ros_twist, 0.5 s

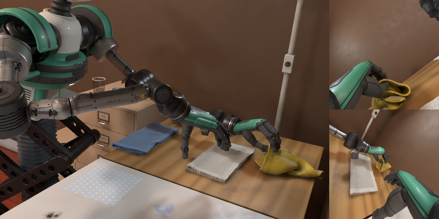R 609 -196 282, 17 12 -98, 80 56 21, 90, tips 15 -6 124, 21 99 125, 4 99 125, -13 100 122, -28 99 105. L 797 -34 241, 73 -39 -56, -49 27 -83, 0, tips 16 -43 122, 22 -58 125, 4 -55 123, -13 -53 122, -28 -55 109. Base. Camera 694 -1023 670, -22 92 -33, 97 25 7

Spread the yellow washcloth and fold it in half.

right_twist: {linear: {x: 0.000, y: 0.000, z: 0.000}, angular: {x: 0.00, y: 0.00, z: 0.00}}
right_gripper: {position: 0.090}
right_thumb: {thumb_x: 0.000, thumb_y: 0.000, thumb_z: 0.000}
right_index: {index_x: 0.000, index_y: 0.000, index_z: 0.000}
right_middle: {middle_x: 0.000, middle_y: 0.000, middle_z: 0.000}
right_ring: {ring_x: 0.000, ring_y: 0.000, ring_z: 0.000}
right_little: {little_x: 0.000, little_y: 0.000, little_z: 0.000}
left_twist: {linear: {x: -0.003, y: -0.001, z: 0.067}, angular: {x: 0.04, y: 0.09, z: 0.00}}
left_gripper: {position: 0.000}
left_thumb: {thumb_x: 0.000, thumb_y: 0.000, thumb_z: 0.000}
left_index: {index_x: 0.000, index_y: 0.000, index_z: 0.000}
left_middle: {middle_x: 0.000, middle_y: 0.000, middle_z: 0.000}
left_ring: {ring_x: 0.000, ring_y: 0.000, ring_z: 0.000}
left_little: {little_x: 0.000, little_y: 0.000, little_z: 0.000}
cmd_vel: {linear: {x: 0.000, y: 0.000}, angular: {z: 0.000}}
